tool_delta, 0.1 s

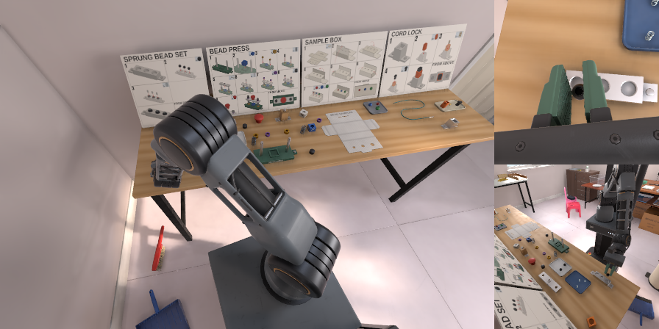R -295 632 472, -33 58 74, 91 -1 41, 15. Camera 703, 0 81 58, 100 0 0

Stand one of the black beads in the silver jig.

R499497500501500499494
